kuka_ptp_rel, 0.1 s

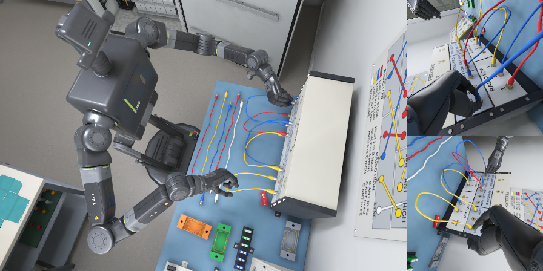R joints 39 61 -38 125 48 -52 -33, 492 -234 237, 73 -23 -64, 30 95 0, 12, tips 15 28 124, 15 66 125, 6 43 74, -10 40 66, -21 39 59. L joints 34 32 -24 91 65 -44 -95, 625 189 185, 89 2 -45, -2 100 0, 2, tips 14 -34 124, 16 -57 126, 7 -45 63, -10 -43 56, -22 -42 51. Torso joints 386. Base. Camera 529 -346 1150, -21 29 -93, 95 29 -12

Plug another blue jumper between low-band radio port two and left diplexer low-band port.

L: PTP_REL {A1 0.20, A2 -0.21, A3 -0.13, A4 -0.31, A5 -0.06, A6 0.05, A7 -0.08}
L: GRIP(0.0)
L: SET_thumb({thumb_x 1.0, thumb_y -10.9, thumb_z -6.0})
L: SET_index({index_x 2.2, index_y 10.1, index_z -6.0})
